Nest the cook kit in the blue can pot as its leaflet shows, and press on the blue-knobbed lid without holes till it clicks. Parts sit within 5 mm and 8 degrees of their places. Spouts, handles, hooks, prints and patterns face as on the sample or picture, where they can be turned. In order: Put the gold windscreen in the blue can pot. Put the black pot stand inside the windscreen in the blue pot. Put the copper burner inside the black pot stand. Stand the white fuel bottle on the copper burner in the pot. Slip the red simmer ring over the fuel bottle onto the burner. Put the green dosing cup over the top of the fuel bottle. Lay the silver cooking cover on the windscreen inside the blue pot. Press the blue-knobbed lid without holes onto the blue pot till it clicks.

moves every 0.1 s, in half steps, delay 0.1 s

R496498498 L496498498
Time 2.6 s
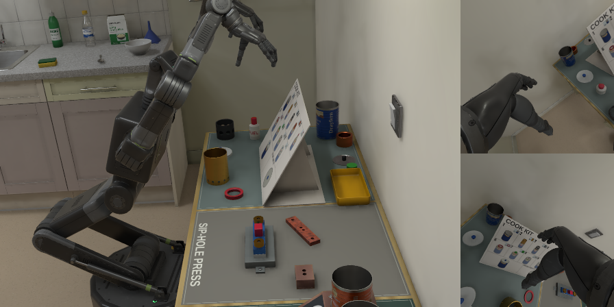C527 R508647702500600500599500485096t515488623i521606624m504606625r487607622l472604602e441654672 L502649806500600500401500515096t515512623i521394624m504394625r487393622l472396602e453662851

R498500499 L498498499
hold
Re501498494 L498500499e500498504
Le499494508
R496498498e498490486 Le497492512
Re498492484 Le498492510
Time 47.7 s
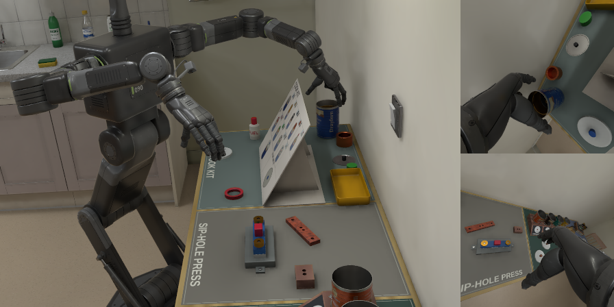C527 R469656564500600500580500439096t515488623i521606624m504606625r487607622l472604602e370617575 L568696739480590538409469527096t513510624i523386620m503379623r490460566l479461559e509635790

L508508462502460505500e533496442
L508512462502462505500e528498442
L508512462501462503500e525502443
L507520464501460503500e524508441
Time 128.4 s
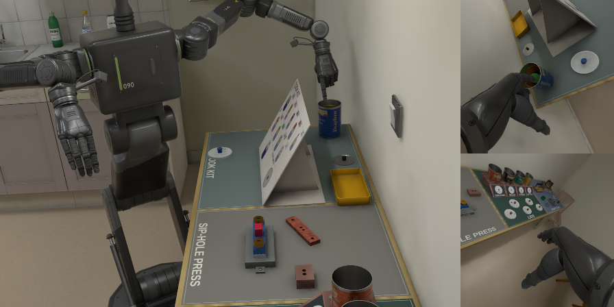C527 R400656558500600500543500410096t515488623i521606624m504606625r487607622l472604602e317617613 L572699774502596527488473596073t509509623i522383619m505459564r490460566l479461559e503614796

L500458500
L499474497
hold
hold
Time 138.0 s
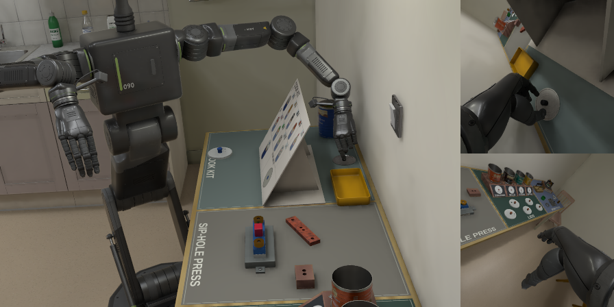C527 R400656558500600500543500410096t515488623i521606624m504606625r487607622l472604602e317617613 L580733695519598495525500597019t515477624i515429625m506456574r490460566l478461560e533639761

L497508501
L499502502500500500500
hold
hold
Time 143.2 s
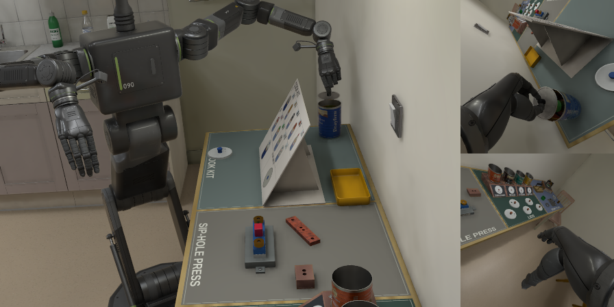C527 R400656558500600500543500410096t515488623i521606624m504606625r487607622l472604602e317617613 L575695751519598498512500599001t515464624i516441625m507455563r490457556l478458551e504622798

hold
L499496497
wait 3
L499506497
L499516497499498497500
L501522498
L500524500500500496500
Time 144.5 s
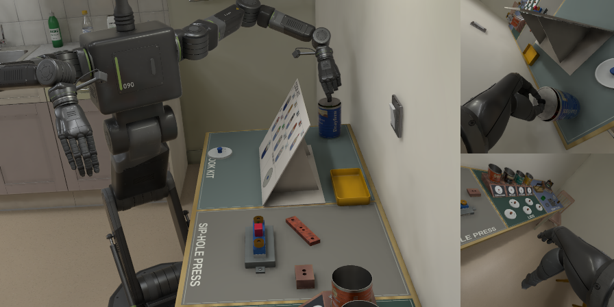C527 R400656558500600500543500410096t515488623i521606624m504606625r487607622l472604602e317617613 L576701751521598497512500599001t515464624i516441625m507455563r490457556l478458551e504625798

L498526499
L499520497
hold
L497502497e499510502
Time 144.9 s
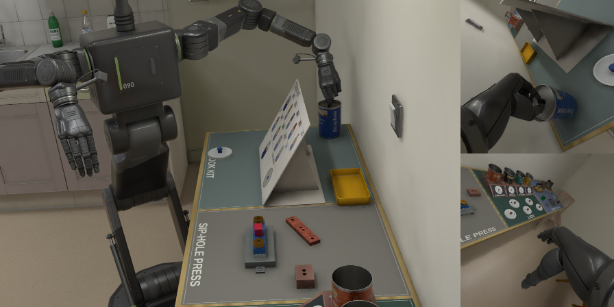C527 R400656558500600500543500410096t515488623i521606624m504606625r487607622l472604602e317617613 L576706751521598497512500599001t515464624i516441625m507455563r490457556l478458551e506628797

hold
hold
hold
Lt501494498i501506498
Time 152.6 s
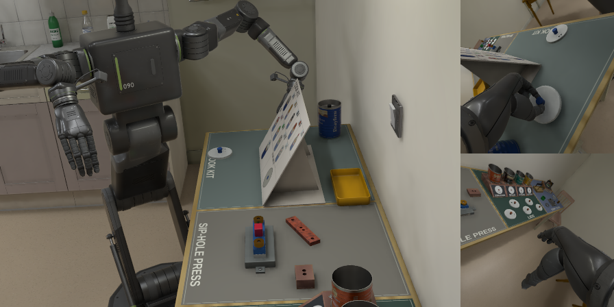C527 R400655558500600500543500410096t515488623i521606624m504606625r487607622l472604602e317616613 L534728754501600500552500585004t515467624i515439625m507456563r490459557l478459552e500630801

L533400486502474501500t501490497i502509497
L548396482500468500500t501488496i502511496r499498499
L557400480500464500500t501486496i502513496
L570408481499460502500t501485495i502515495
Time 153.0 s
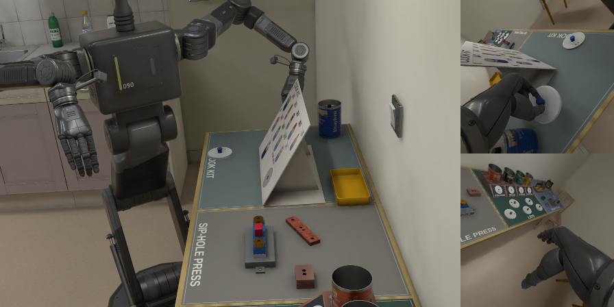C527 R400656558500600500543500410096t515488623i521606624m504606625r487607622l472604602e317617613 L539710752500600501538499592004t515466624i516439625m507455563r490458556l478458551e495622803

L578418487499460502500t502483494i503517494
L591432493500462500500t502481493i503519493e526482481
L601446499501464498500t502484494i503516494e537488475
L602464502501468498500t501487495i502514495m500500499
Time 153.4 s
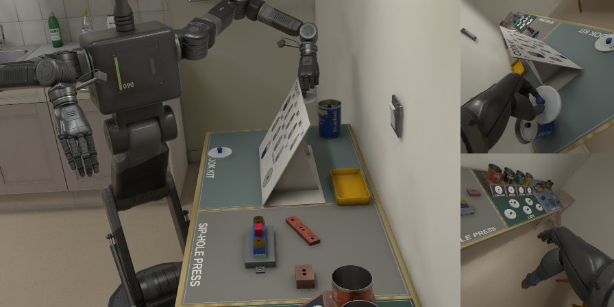C527 R400656558500600500543500410096t515488623i521606624m504606625r487607622l472604602e317617613 L555693750499600500513500599003t515465624i516439625m507455563r490457556l478458551e496617801

L594476505500474500500t502485495i503516494
L569492503500484500500t502483494i503518494e537532481
L544502500t502481493i503518493
L520506500501498498500
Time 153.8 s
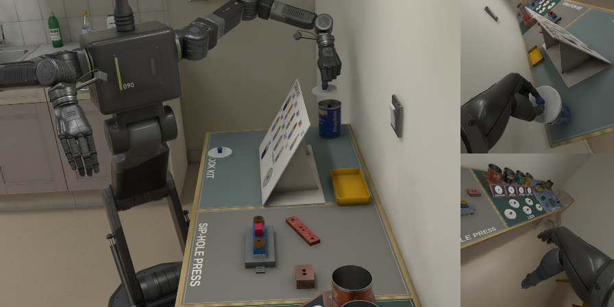C527 R400656558500600500543500410096t515488623i521606624m504606625r487607622l472604602e317617613 L572688751499600500496500600003t515466624i516439625m507455562r490457556l478458551e505619796

Lt501487496i501513496
Lt501492498i501508498
hold
hold
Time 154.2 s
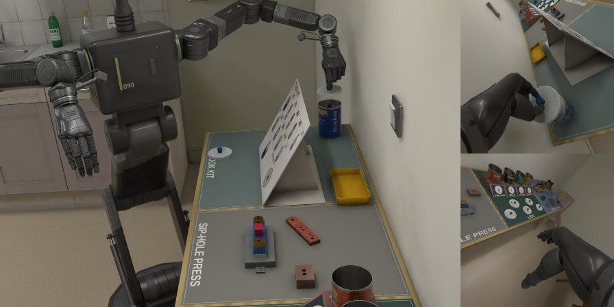C527 R400656558500600500543500410096t515488623i521606624m504606625r487607622l472604602e317617613 L576689751499600500494500600003t515466624i516439625m507455562r490457556l478458551e507622795

L501508498499496502500
L501518498498492504500
L501524498497488507500
L503524499498488510500
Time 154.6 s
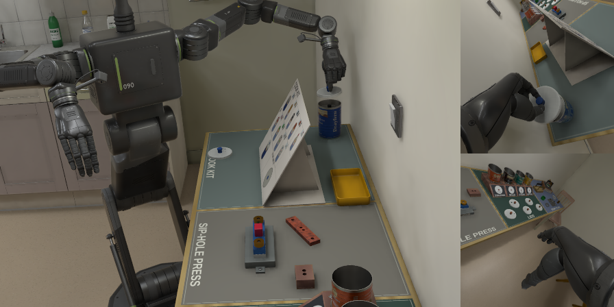C527 R400656558500600500543500410096t515488623i521606624m504606625r487607622l472604602e317617613 L576691751498600500491500600004t515467624i516439625m507455562r490457556l478458551e507622795

L503524499498488510500
L503526499498488510500e506518496
L500526500498490505500e504520500
L498526499498494504500e502522501
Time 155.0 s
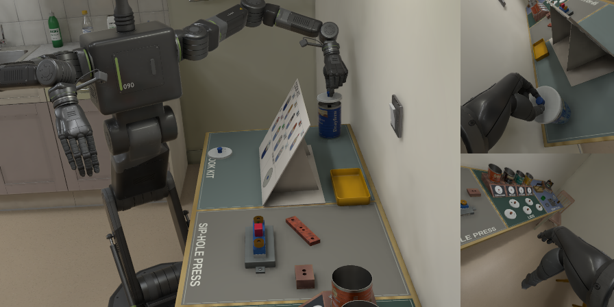C527 R400656558500600500543500410096t515488623i521606624m504606625r487607622l472604602e317617613 L576697751492600497483501599004t515467624i516439625m507455562r490457556l478458551e509625794

L498524499e503516499
L499520497e506512496
L499514497e503506497
L498510499e503506499
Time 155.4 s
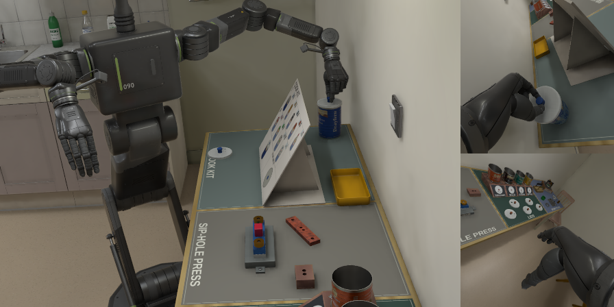C527 R400656558500600500543500410096t515488623i521606624m504606625r487607622l472604602e317617613 L576702751490599496480502598004t515467624i516439625m507455562r490457556l478458551e510628794

L498510499t502491497i501509497
L499516497t502489497i501512496
L499520497502500501500t502487496i502513495
L498524499t502484495i503515495e503514499
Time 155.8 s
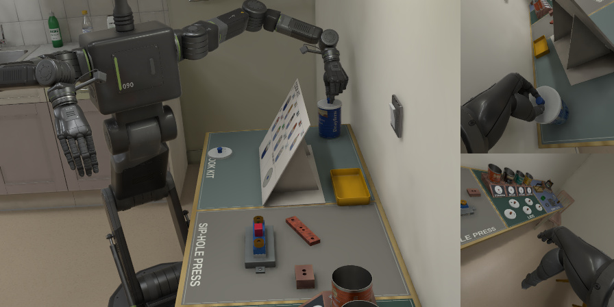C527 R400656558501600500543500410096t515488623i521606624m504606625r487607622l472604602e317617613 L576703751490599496480502598004t515467624i515439625m507455562r490457556l478458551e510629794

L500528500t502482494i503516494e502524501
L500530500t502481493i503518493e499524502
L500532500
hold
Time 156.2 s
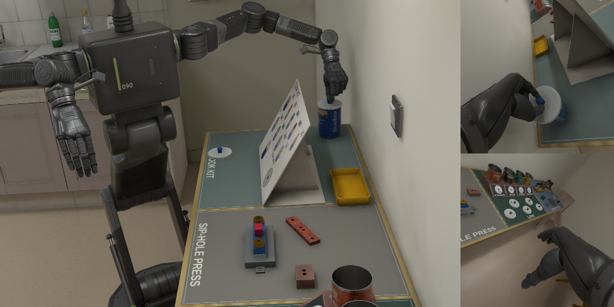C527 R399656558501600500543500410096t515488623i521606624m504606625r487607622l472604602e317617613 L576703751491600496479502598004t515466624i516439625m507455562r490457556l478458551e510631794

L500532500
L500532500
hold
hold
L500526500
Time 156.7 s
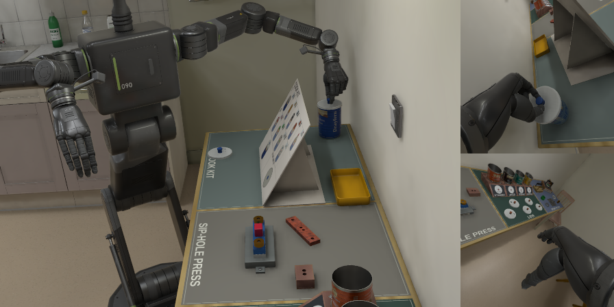C527 R399656558501600500543500410096t515488623i521606624m504606625r487607622l472604602e318617613 L576703751491599497479501598004t515467624i516440625m507455562r490457556l478458551e510631794

L500518500
L500510500
L500500500
L499494502
L497488501
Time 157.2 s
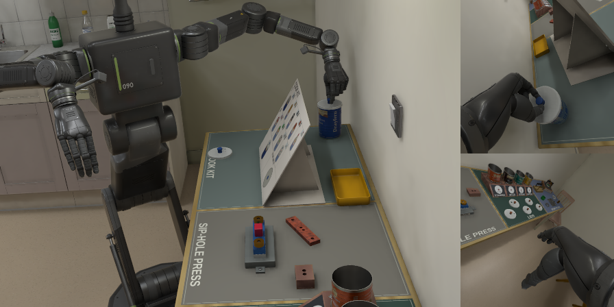C527 R400656558500600500543500410096t515488623i521606624m504606625r487607622l472604602e317617613 L576703751490599497480501598003t515466623i516440625m507455562r490457556l478458551e510631794

L496486498
hold
Lt502487496i502512496
Lt502485495i502514495
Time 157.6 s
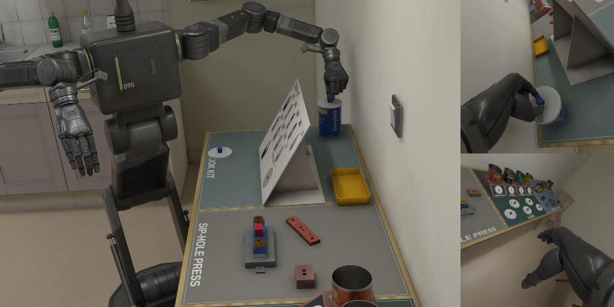C527 R400656558500600500543500410096t515488623i521606624m504606625r487607622l472604602e317617613 L576702751490599497480501598003t514466623i516440625m507455562r490457556l478458551e509631795

Lt502483494i502516494
Lt502481494i503518493
hold
L499498497
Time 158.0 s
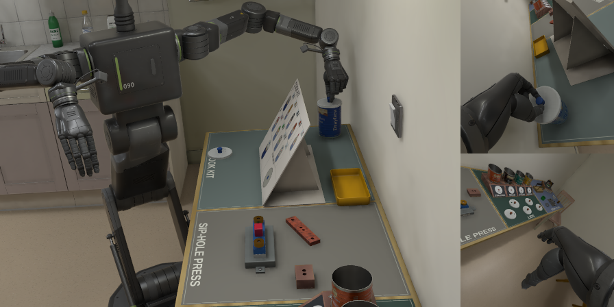C527 R400656558500600500543500410096t515488623i521606624m504606625r487607622l472604602e317617613 L576702751490599497480501598003t515466624i516440625m507455562r490457556l478458551e509630795

L499502497
L498506499
L498504499
hold
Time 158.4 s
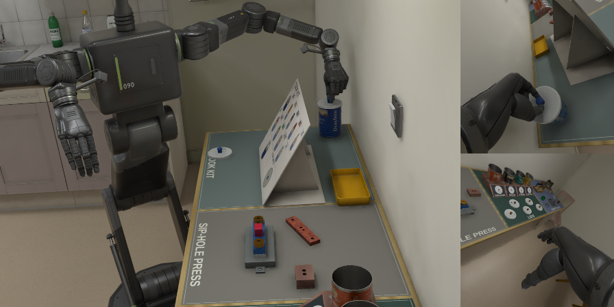C527 R400656558500600500543500410096t515488623i521606624m504606625r487607622l472604602e317617613 L576703751490599497480501598003t514466624i516440625m507455562r490457556l478458551e509631795

Lt502486495i502514495
Lt501492498i501508498
Lt501494498i501506498
Lt500497499i500503499
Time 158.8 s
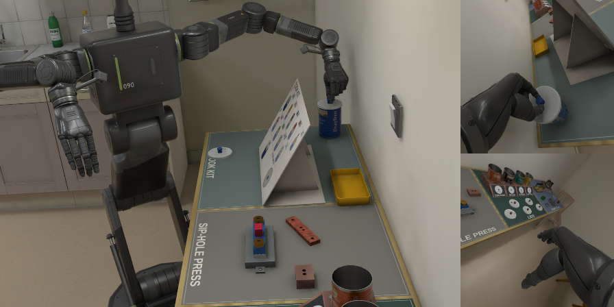C527 R400656558500600500543500410096t515488623i521606624m504606625r487607622l472604602e317617613 L576703751490599497480501598003t515466624i515439625m507455562r490457556l478458551e509631795

Lt499500500i500501500
Lt500501500i500499500
Lt500502500i500499500
Lt500502500i500498500
Lt500505500i500496500m500500501
Lt501511500i500490500m500500502r500501502l500501501
Lt501512500i500489500m499501508r500502506l501502505
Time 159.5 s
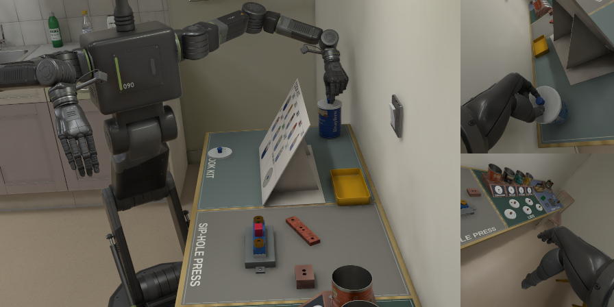C527 R400656558500600500543500410096t515488623i521606624m504606625r487607622l472604602e317617613 L576703751490599497480501598008t514469624i515436625m507455562r490457556l478458551e509631795

Lt501511500m499501509r500501504l500502504
Li499499500m500501507r500501503l501501506
Lt500503501i499500500m500500505r500501506l501501505
Lt501488499i501510499m500500501r500501504l501500503
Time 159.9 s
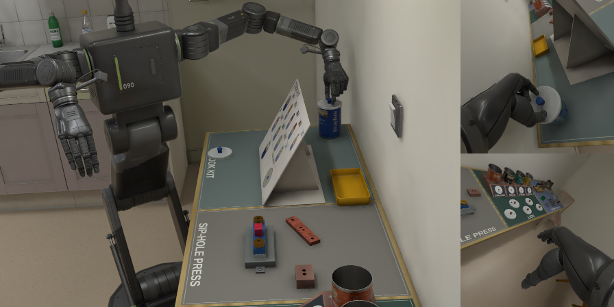C527 R400656558500600500543500410096t515488623i521606624m504606625r487607622l472604602e317617613 L576703751490599497480501598024t515481624i515426625m506457572r490459561l478461557e509631795

Lt502474495i503521495m500500498r500499500l500499499
Lt503465488i505530489m500500497r500500497l501500497
Lt499508501i499493501m500500502r500500502l500500501
Lt498514503i497489503r500500502l500500502
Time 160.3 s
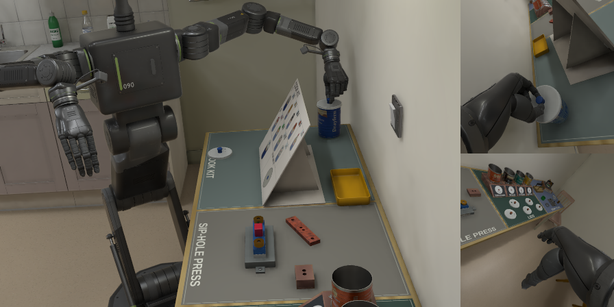C527 R400656558500600500543500410096t515488623i521606624m504606625r487607622l472604602e317617613 L576703751490599497480501598002t516465622i519438623m506457571r490460563l479461557e509631795

Lt499516503i496487502r500500502l500500502
Lt499512502i498494501r500500501
Lt500509501i499497500
L500496500t500512500i500495500
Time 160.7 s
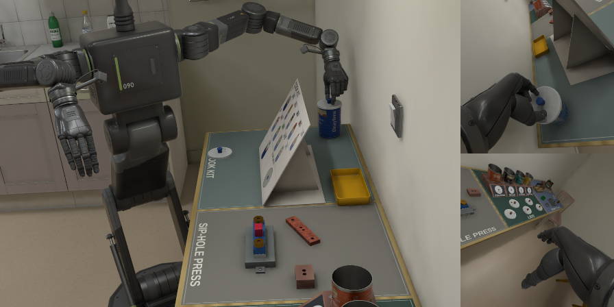C527 R400656558501600500543500410096t515488623i521606624m504606625r487607622l472604602e317617613 L576703751490599497480501598024t515480625i515426626m506457574r490460565l479461559e509631795

Lt500517499i500490500
L498496499t500513499
Lt500502499
Lt500496500
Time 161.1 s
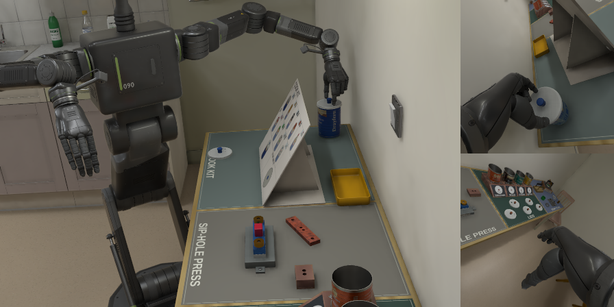C527 R400656558500600500543500410096t515488623i521606624m504606625r487607622l472604602e317617613 L576702751490599497480501598044t514496624i515417626m506457574r490460566l479461559e509631795

L499496497t500495500
hold
L499490497
L499480497
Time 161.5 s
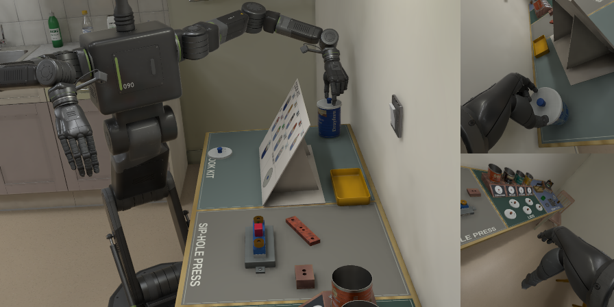C527 R400656558500600500543500410096t515488623i521606624m504606625r487607622l472604602e317617613 L576702751490599497480501598040t515491624i515416626m506457574r490460566l479461559e509631795

L498462499
L497448501
L491434509
L485428524
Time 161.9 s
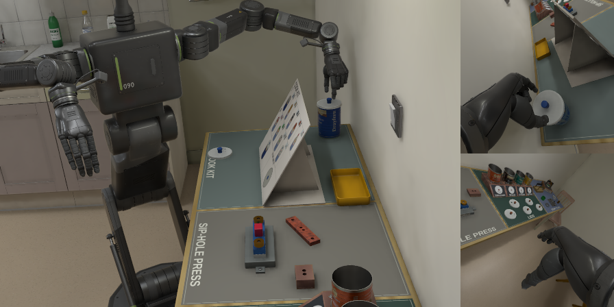C527 R400656558500600500543500410096t515488623i521606624m504606625r487607622l472604602e317617613 L576695752490599497480501598040t515491624i515416626m506457574r490460566l479461559e508629796

L479430537
L476436544
L479448541
L484462530
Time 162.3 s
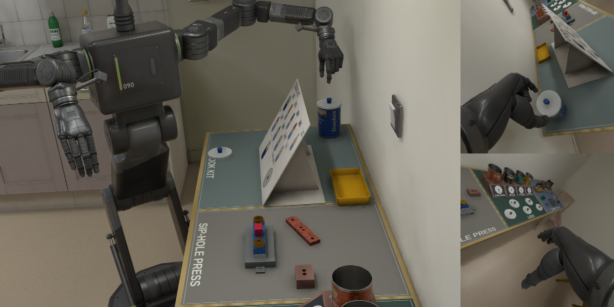C527 R400656558500600500543500410096t515488623i521606624m504606625r487607622l472604602e317617613 L572682759490599497480501598040t515491624i515416626m506457574r490460566l479461559e502625799

L491478516
L496490505
L498496499
hold
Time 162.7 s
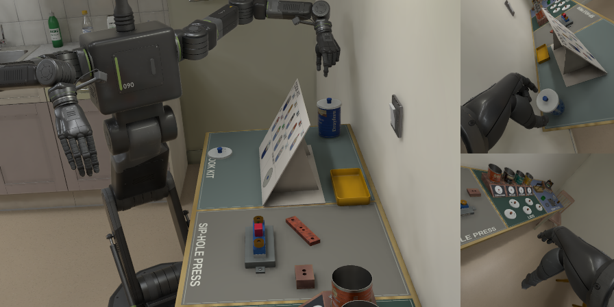C527 R400656558500600500543500410096t515488623i521606624m504606625r487607622l472604602e317617613 L571678763490599497480501598040t515491624i515416626m506457574r490460566l479461559e499623801

hold
hold
hold
hold
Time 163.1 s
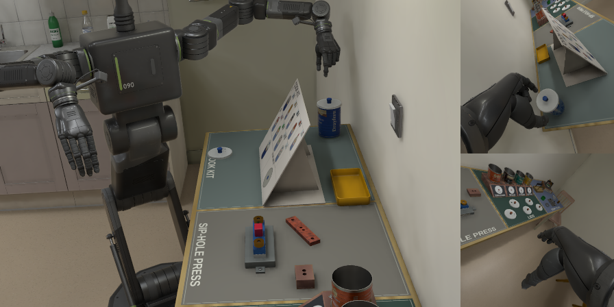C527 R400656558500600500543500410096t515488623i521606624m504606625r487607622l472604602e317617613 L571678763490599497480501598040t515491624i515416626m506457574r490460566l479461559e499623801

hold
hold
hold
hold
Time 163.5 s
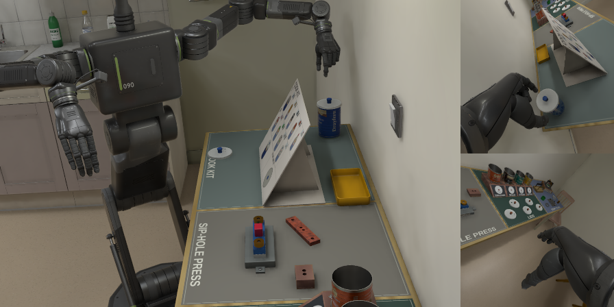C527 R400656558500600500543500410096t515488623i521606624m504606625r487607622l472604602e317617613 L571678763490599497480501598040t515491624i515416626m506457574r490460566l479461559e499623801

done
